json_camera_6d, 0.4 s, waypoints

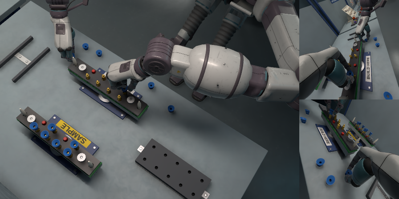R -322 -185 1244, -2 45 89, -2 89 -45, 6, tips 22 40 153, 24 77 154, 9 56 78. L -89 -45 1063, -1 46 89, 100 6 -2, 8, tips 22 -38 153, 23 -78 155, 9 -54 81. Base. Camera 1058, 2 -45 -89
{"right": {"position": [-0.322, -0.185, 1.244], "rotation": [0.999, 0.031, 0.009, -0.024, 0.893, -0.449], "gripper": 0.006, "thumb": [0.022, 0.040, 0.153], "index": [0.024, 0.077, 0.154], "middle": [0.009, 0.056, 0.078]}, "left": {"position": [-0.089, -0.045, 1.063], "rotation": [0.064, -0.884, 0.464, 0.998, 0.061, -0.021], "gripper": 0.008, "thumb": [0.022, -0.038, 0.153], "index": [0.023, -0.078, 0.155], "middle": [0.009, -0.054, 0.081]}, "base": [0.000, 0.000, 0.000]}

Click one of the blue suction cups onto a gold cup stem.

{"right": {"position": [-0.322, -0.185, 1.244], "rotation": [0.999, 0.031, 0.009, -0.024, 0.893, -0.450], "gripper": 0.000, "thumb": [0.022, 0.047, 0.151], "index": [0.025, 0.071, 0.152], "middle": [0.009, 0.056, 0.078]}, "left": {"position": [-0.088, -0.045, 1.061], "rotation": [0.072, -0.883, 0.464, 0.997, 0.069, -0.024], "gripper": 0.009, "thumb": [0.022, -0.037, 0.153], "index": [0.023, -0.079, 0.155], "middle": [0.009, -0.054, 0.082]}, "base": [0.000, 0.000, 0.000]}
